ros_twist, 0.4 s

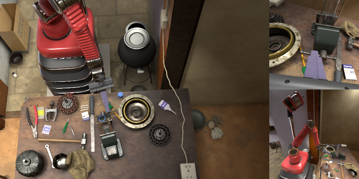R 523 280 534, 78 17 -60, 21 -98 0, 0. Camera 1073 425 2101, -39 0 -92, 6 100 -2

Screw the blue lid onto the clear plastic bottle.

twist: {linear: {x: -0.048, y: 0.000, z: 0.028}, angular: {x: -0.10, y: 0.31, z: 0.27}}
gripper: {position: 0.000}
